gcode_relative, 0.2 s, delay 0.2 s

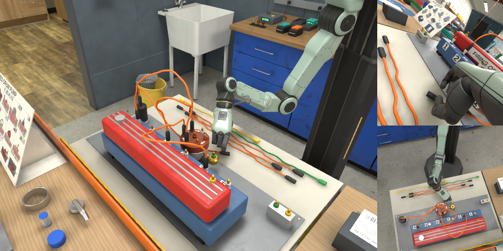R 612 168 842, 2 9 -100, 48 87 9, 10, tips 23 36 128, 24 78 130, 8 52 89, -14 48 79. Base. Camera 982 1008 1618, -20 -78 -59, -97 25 -1

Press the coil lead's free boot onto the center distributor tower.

G91 G1 X1.2 Y0.8 Z-13.2 A0.0 B0.0 C0.0 S10.0
